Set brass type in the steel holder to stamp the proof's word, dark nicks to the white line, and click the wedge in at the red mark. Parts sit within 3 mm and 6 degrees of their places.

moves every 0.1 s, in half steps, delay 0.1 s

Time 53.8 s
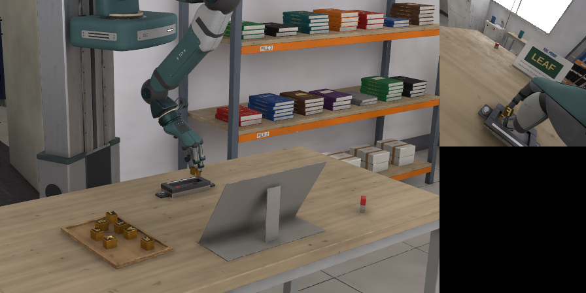C517 R487656709517598514563500423012t515527625i515564625m507544567e503536690

hold
hold
R500510500499498501500t501510498i501490498
R501518501499496501500t502517495i503484495m500500499
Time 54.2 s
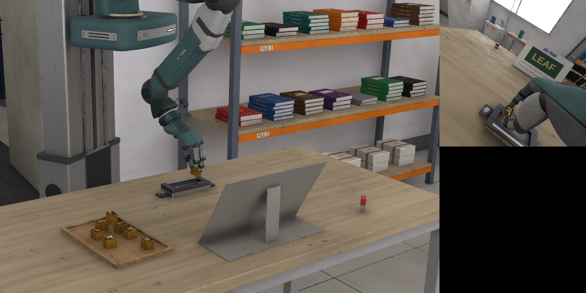C517 R487656710517597514563500423011t515528624i515564625m507544567e503536691

R501514501t502521494i503480494m500500498
Ri503480493m500500497
hold
Rm500501498
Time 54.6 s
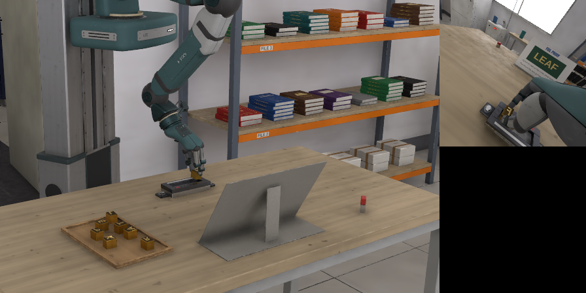C517 R488658710516598514565500424010t515529624i515564626m507544565e504538691

R499500499
R499504499
R499510499
R499514499
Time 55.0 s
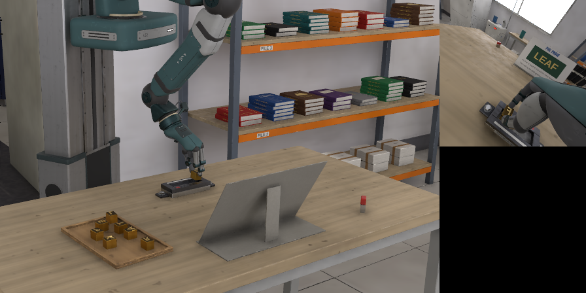C517 R487659710516598514564500424010t515529624i515564626m507545564e503539691

R500514500
R501512501
R504510504
hold
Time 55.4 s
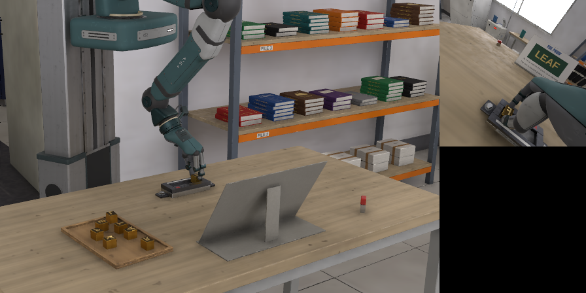C517 R488662710516598514565500424010t515530624i515564626m507545564e503541691

hold
hold
R500502500t501510497i502490497
Rt500501500i500499500
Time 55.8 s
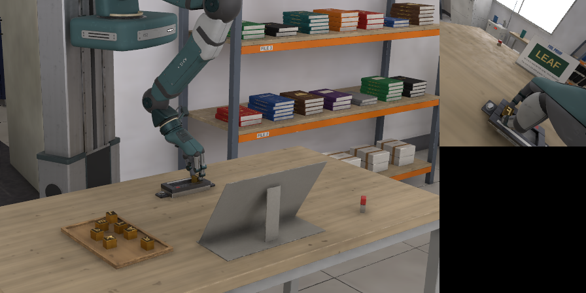C517 R488662710517598514565500424010t515530624i515564626m507545564e504542692

R500502500t500498500i500502500
Rt500496500i500504500
R500500500t500495500i500505500m500500502
R500494500m500497504
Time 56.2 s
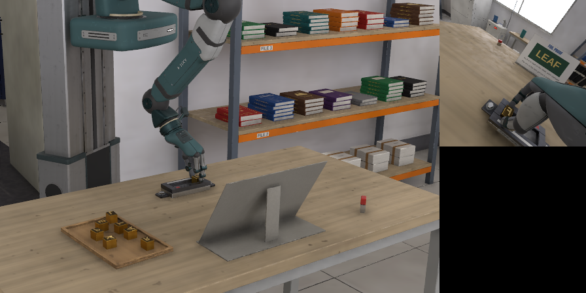C517 R488663710516598514565500424015t515526624i515567626m507545564e503542692

R499482496501504499500t500498500i500502500m499498508
R494470486501510499500m499499507
R481464456501530493500m500500503
R466464423503550486500m500500502
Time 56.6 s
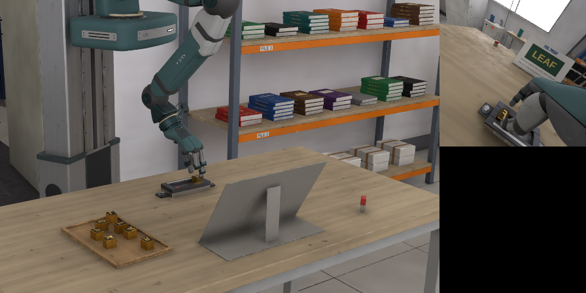C517 R487658708518597514560500420018t515524624i515570626m506543571e503539690

R454470400504564482500m500500502
R450478391502568480500
R449484386501566479500m500501502
R447488385498562479500
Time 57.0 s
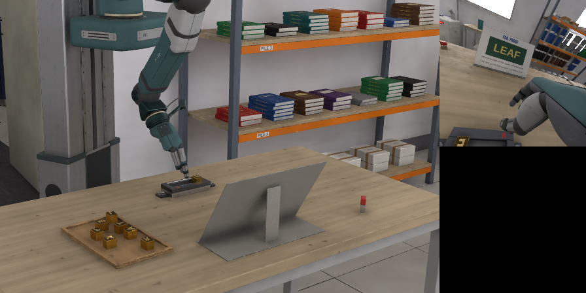C517 R479652687536593504519497402018t515524624i515570626m506543573e485534671

R446492384497558477500
R444496382497554477500
R447500382494550477500
R449502383494546477500
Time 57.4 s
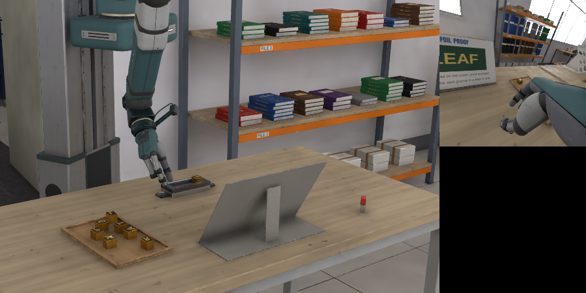C517 R470650662548586485478496403019t515524624i515570626m506544574e464530659

R449506383493542476500
R447512385491538478500
R450524393491534480500
R455532403493528482500
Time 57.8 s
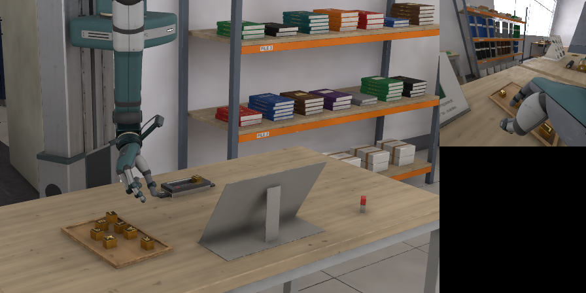C517 R460652637555576466450498414019t515524624i515570626m506544574e449530655

R466536434496520487500
R478534462496512493500
R490522485
hold
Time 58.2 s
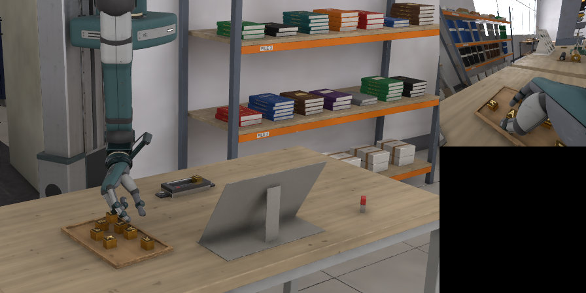C517 R455659625557570457439500420019t515524624i515570626m506544574e443537654

R497500500501500501500
hold
hold
R494504494500502500500
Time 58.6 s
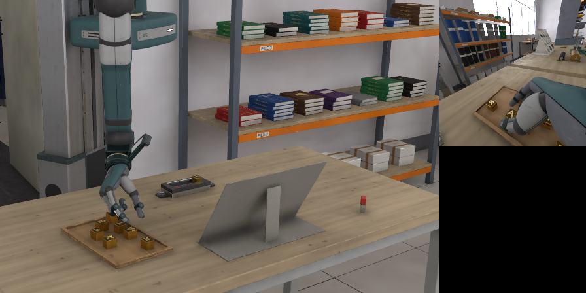C517 R454659624557570457439500420019t515524624i515570626m506544574e442538654

R488510486500504500500
R490518487
R494522492500502500500
R497522497
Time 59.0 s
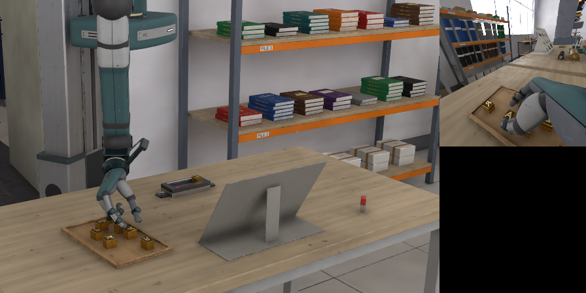C517 R453662622556570456438500422019t515524624i515570626m506544574e441540654

R499520499
hold
hold
R500500500
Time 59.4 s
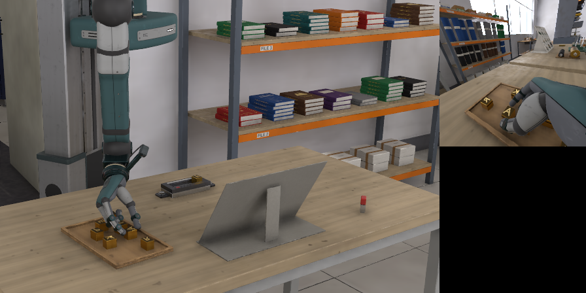C517 R453665622556570456438500422019t515524624i515570626m506544574e441543655

hold
Rt501505500i500493500
hold
Ri500493499
Rt500499500i500497499
Rt500503499i501494498m500500499
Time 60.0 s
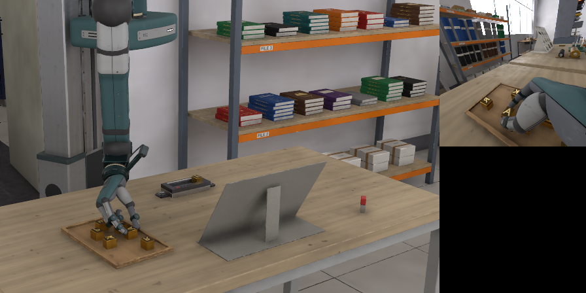C517 R453665622556570456438500422013t515527624i515565626m506544574e440543655

Rt500505499m500500497
hold
R501500499506494508500m500500497
R503498497513486518500m500500497
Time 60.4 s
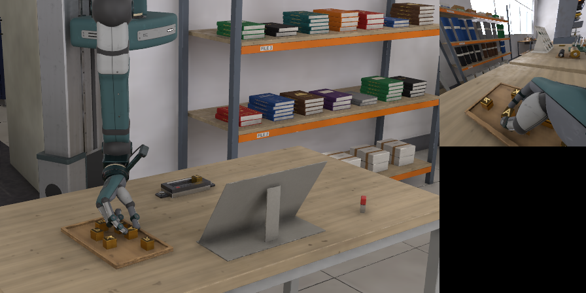C517 R453665622556570456438500421012t515527624i515564625m507544571e440543655

R503496494520476531500t500504499m500500497
R504496493523468539500m500500497
R504496493523462542500
R506496494521458542500
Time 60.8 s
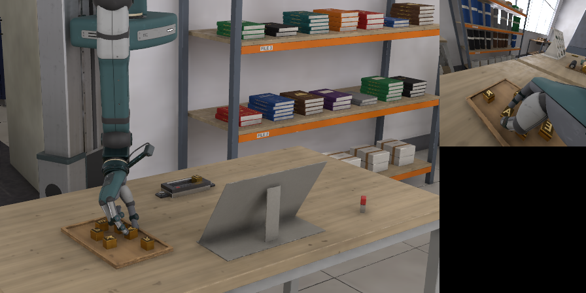C517 R453665621543587476454499411012t515527624i515564625m507544568e441535654

R507496496516454541500
R507498496512452539500
R507498496508450538500
R508498497503452537500
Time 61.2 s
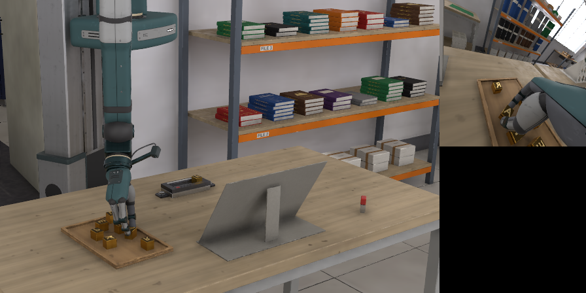C517 R453665621520598497486499401012t515527624i515564625m507544567e443527654

R507500498500460528500
R504498501500470520500
R503482503500484511500
R504466507
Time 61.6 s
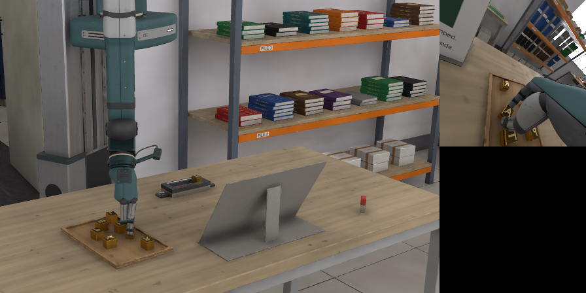C517 R453665621501600500512500401012t515527624i516564625m507544567e445524654

R513450532500496500500
R522442563500496497500
R534448591500492497500
R540462608501490496500
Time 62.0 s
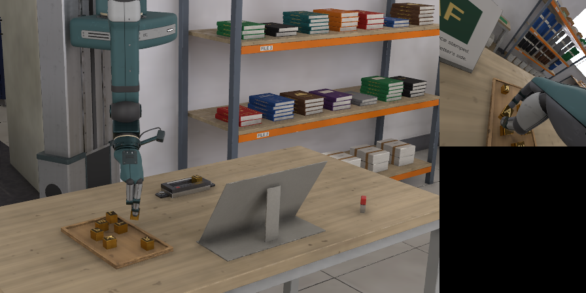C517 R456654630501600500516499401012t515527624i515564625m507544567e447515656

R543476617501488496500
R546484619501486496500
R546490622501482496500t501505499i500497500
R546496622501480496500
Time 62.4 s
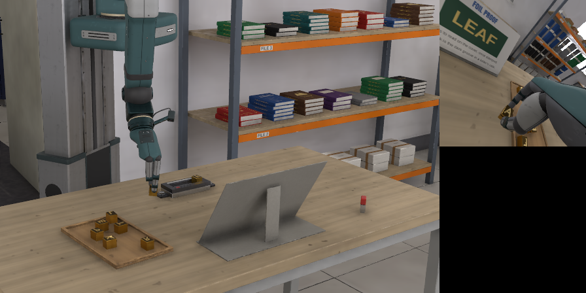C517 R465649654504600501525499403012t515527624i515564625m507544567e457511659

R547500621503476494500
R547504621503472494500i501495499
R547508621504468496500
R547512621504464496500
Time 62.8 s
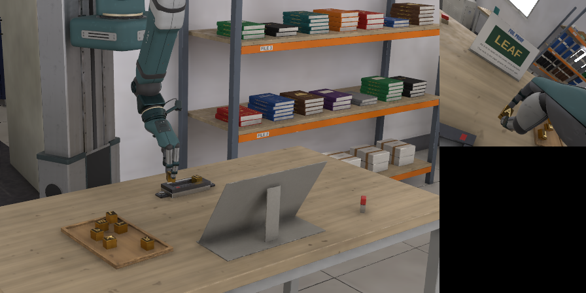C517 R474649680507600503543500410012t515527624i515565626m507544567e474518665

R546516617504462496500
R540522605504462496500
R530524579503470497500
R519524549503480497500
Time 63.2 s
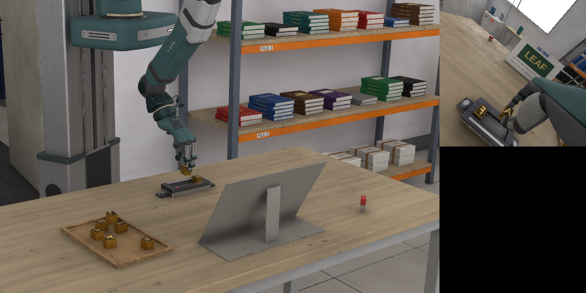C517 R482653702507600507565500424012t515527624i516564626m507544567e495529680

R510516524
hold
hold
hold
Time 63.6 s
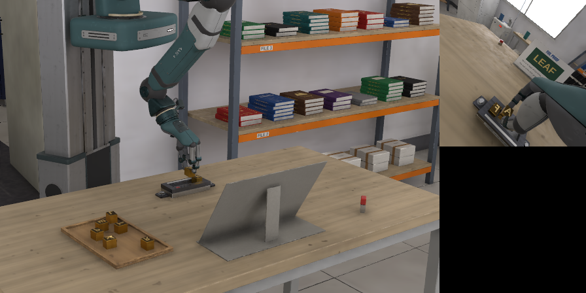C517 R483656707508599508569500428012t515527624i516564626m507544567e501535687

hold
R500512497t501507499i500493498
R501522496t501513497i501487496
R500518497t502519494i503481493m500500499
Rt502520494i503480493m500500497
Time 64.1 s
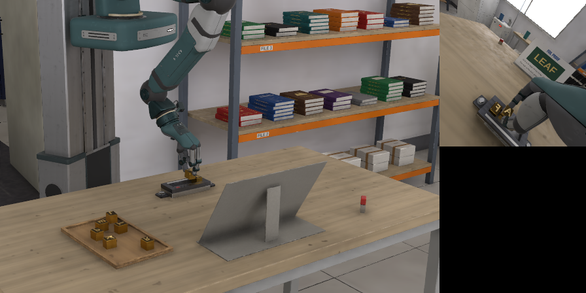C517 R484658706508599508569500428011t515528624i515564625m507544567e500536687

hold
hold
R500504500501502499500m500501498
R500508500503504497500
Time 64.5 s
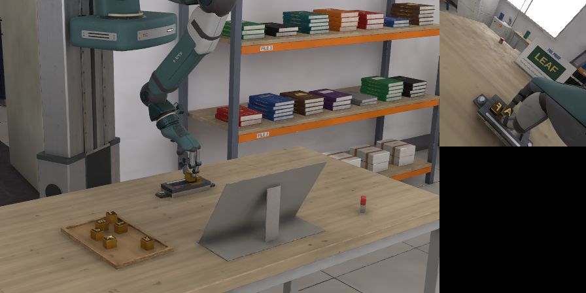C517 R484659706508599508569500428010t515528624i515563625m507544564e500537687

R500512500
R500514500
R501512501
R503508503501500499500
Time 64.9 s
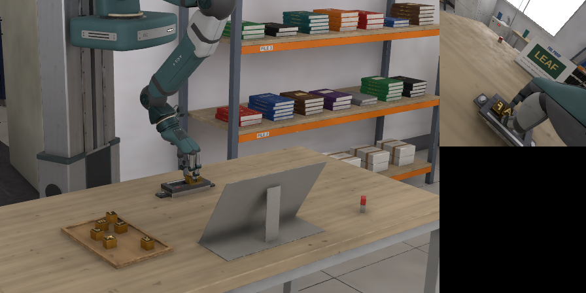C517 R484661706509599509568500426010t515529624i515563625m507545563e500540687

hold
hold
R500500500
hold
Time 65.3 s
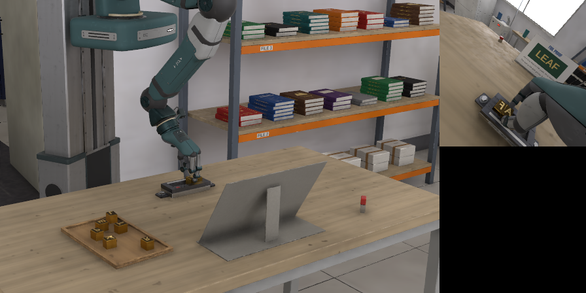C517 R484662707510599509568500426010t515529624i515563625m507545563e500541687

Rt502515496i503485496
R500502500t501505499i501495499
Rt500499500i500501500
R500502500t500497500i500503500
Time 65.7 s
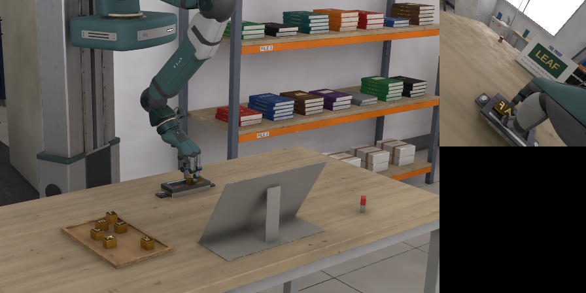C517 R484662707510599509568500426011t515528624i516564626m507545563e500541687

Rt500496500i500504500
R500500500
R499496499
R496482496501504499500i499502500m500499502
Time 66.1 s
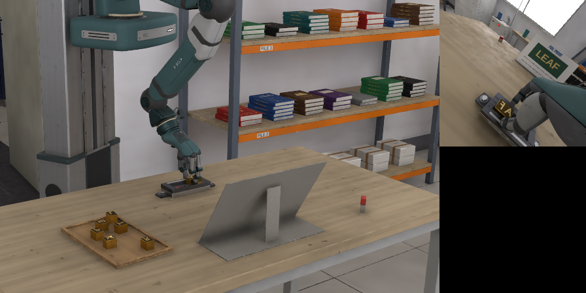C517 R484663707510599509568500426017t515524624i515567626m507545563e500541687

R490466485501514496500i500502500m500499506
R468462452503538491500
R445468422504562484500m500500506
R429478401502576480500m499500506
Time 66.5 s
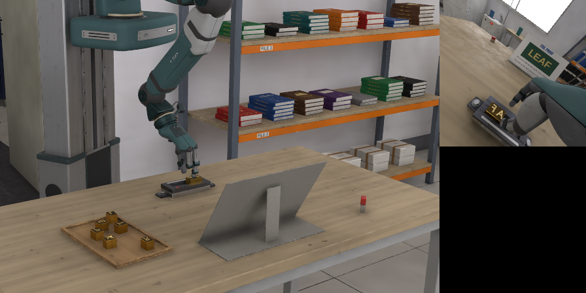C517 R482657702514599509558499418018t515524624i515570626m507544568e496537681

R423484392502580477500
R420490390500578477500m500500502
R419494388498574476500m500500502
R419500388495568476500m500500501
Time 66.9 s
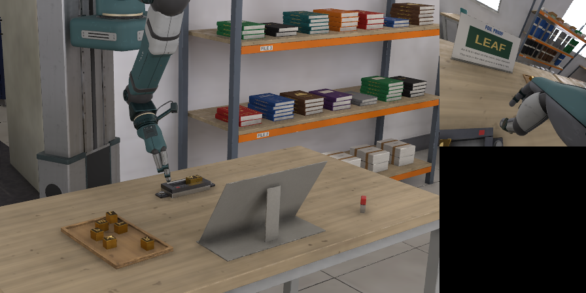C517 R466653678533594496499496400018t515524624i515570626m506544573e462534658

R417502387493564476500
R416506388493558476500
R419510391491554478500
R422514394490548476500
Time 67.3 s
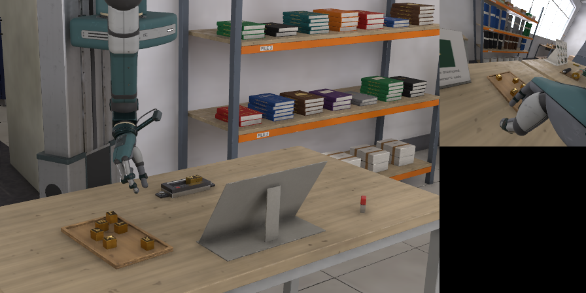C517 R452653657543588478459497409018t515524624i515570626m506543574e444532654

R429520404490540479500
R445524427491528486500
R464524454494518492500
R481518479
